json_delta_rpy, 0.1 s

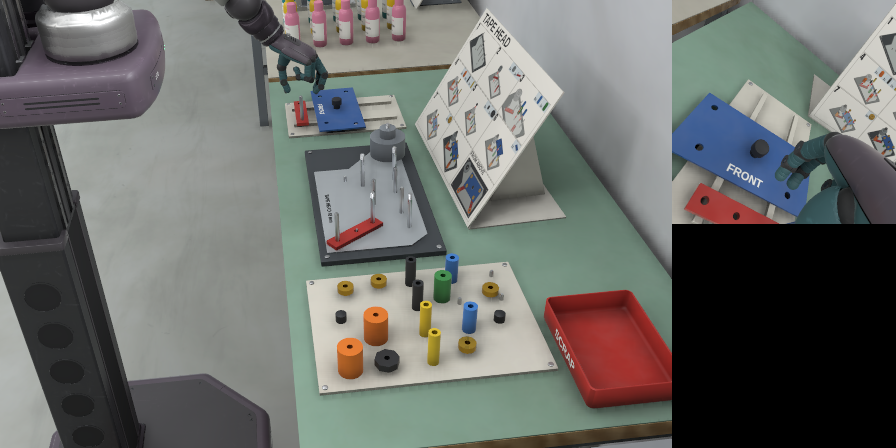R 398 463 84, 0 -1 -100, 100 -9 0, 50, tips 15 14 124, 23 79 125, 6 79 125, -10 40 66, -22 40 59. Base. Camera 330 -1174 845, 7 82 -57, 99 -11 -3

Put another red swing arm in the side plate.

{"arm": {"position": {"x": 0.0, "y": 3.7, "z": -10.9}, "rotation": {"roll": -0.4, "pitch": -0.2, "yaw": 1.0}}}
